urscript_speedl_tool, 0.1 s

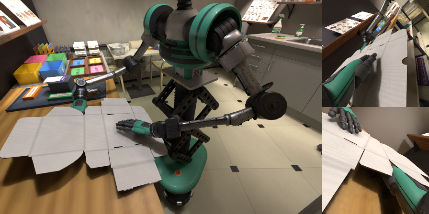R -385 509 566, 1 94 -33, 24 -33 -91, 30, tips 56 104 74, 27 143 97, 5 153 102, -18 145 97, -40 121 87. L -113 506 485, -43 90 7, 76 41 -50, 28, tips 57 -101 78, 27 -138 103, 5 -150 106, -18 -145 97, -40 -124 84. Base. Camera 1291, 0 57 82, 100 0 0

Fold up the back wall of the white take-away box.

speedl(in_tool([-0.002, 0.006, 0.005, -0.06, 0.03, 0.01]), a=5) # right
rq_move(177) # right
set_thumb([0.000, 0.000, 0.000]) # right
set_index([0.000, 0.000, 0.000]) # right
set_middle([0.000, 0.000, 0.000]) # right
set_ring([0.000, 0.000, 0.000]) # right
set_little([0.000, 0.000, 0.000]) # right
speedl(in_tool([0.014, 0.024, 0.038, -0.37, 0.47, -0.14]), a=5) # left
rq_move(188) # left
set_thumb([0.000, 0.000, 0.000]) # left
set_index([-0.005, -0.014, -0.012]) # left
set_middle([-0.005, -0.017, -0.017]) # left
set_ring([0.000, 0.000, 0.000]) # left
set_little([0.000, 0.000, 0.000]) # left
set_base([0.000, 0.000, 0.00])
